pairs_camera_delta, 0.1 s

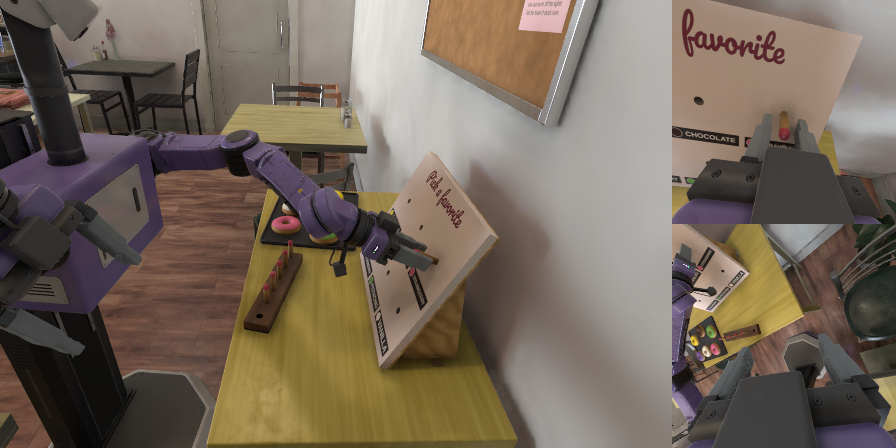R -251 76 415, 33 63 71, -27 78 -57, 94. L 162 61 755, 88 39 27, 4 50 -86, 34. Camera 658, 5 -86 -50

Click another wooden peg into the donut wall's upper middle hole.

R: position x=-2 y=+0 z=+0 rotation rx=+0.0 ry=+0.1 rz=-0.1 | L: position x=-10 y=-4 z=-3 rotation rx=+0.1 ry=-0.5 rz=+1.0
